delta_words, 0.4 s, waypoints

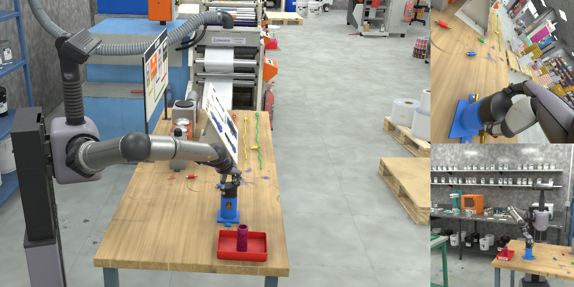R 66 826 1483, 0 100 -1, 64 1 77, 51, tips 13 7 104, 20 70 105, 5 71 105, -8 35 49. Base. Camera 945, 1 40 92, 100 -2 0

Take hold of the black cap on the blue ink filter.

R up 1 away 1 cw 46 close 15t502522497i499489499m500489498r500501499 B500500500
